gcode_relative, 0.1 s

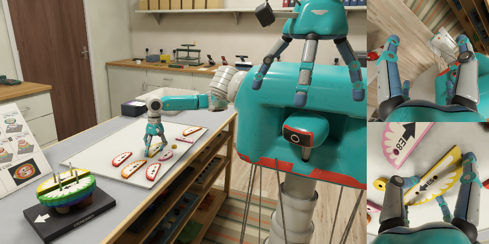R -58 -611 16, -1 0 -100, 5 -100 0, 47, tips 0 -28 122, 82 0 119, 0 32 122, -80 0 120. L 418 -18 457, 0 0 -100, 0 -100 0, 126, tips 0 73 123, 73 0 123, 0 -73 123, -73 0 123. Base. Camera 865 -6 550, -84 -42 -35, -45 89 1

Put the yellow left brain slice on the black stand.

T1 G91 G1 X-0.1 Y-0.6 Z-0.1 A0.0 B0.0 C0.0 S31.5
T1 M100 (thumb) 0.0 -1.1 0.2
T1 M100 (index) -1.4 0.0 0.5
T1 M100 (middle) 0.0 1.0 1.0
T1 M100 (ring) 1.9 0.0 0.7
